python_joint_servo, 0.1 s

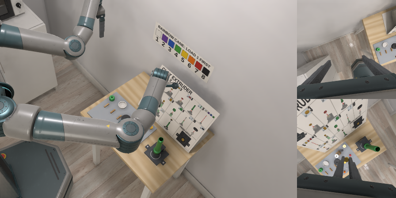R joints 82 37 -89 79 -96 85 -106, 704 -275 238, 0 0 -100, -53 -85 0, 17. L joints 66 -24 51 87 -64 -116 -50, 675 308 310, 0 0 -100, 0 -100 0, 128. Torso joints 806. Base. Camera 146 -857 1434, 39 44 -81, 85 -51 13
right.servo_j([1.434, 0.653, -1.555, 1.381, -1.668, 1.479, -1.847])
right.gripper.move(0.017)
left.servo_j([1.158, -0.411, 0.887, 1.517, -1.119, -2.018, -0.868])
left.gripper.move(0.128)
torso.move(0.806)
base.move(0.000, 0.000, 0.000)

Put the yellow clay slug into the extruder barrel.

right.servo_j([1.447, 0.773, -1.546, 1.383, -1.648, 1.489, -2.102])
right.gripper.move(0.014)
